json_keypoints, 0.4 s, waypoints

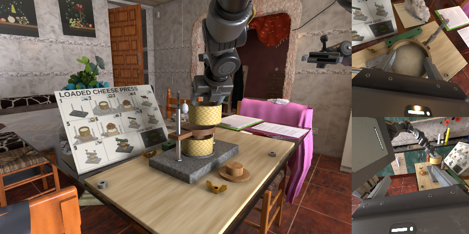R 360 -97 371, -35 93 -10, 93 36 10, 110. L 426 442 222, 68 -26 -68, -35 -94 0, 75. Base. Camera -129 855 337, 86 -46 -23, -48 -88 -1
{"right": {"points": [402.1, -208.6, 383.4, 299.9, -120.2, 364.7, 420.6, -73.6, 377.6]}, "left": {"points": [343.7, 472.4, 303.9, 409.1, 397.1, 222.0, 442.1, 486.4, 221.6]}, "base": [0.0, 0.0, 0.000]}

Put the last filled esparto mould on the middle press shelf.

{"right": {"points": [401.4, -209.1, 383.6, 299.2, -120.6, 364.9, 419.9, -74.0, 377.9]}, "left": {"points": [367.5, 480.6, 300.6, 432.6, 402.1, 219.3, 468.0, 498.0, 219.2]}}
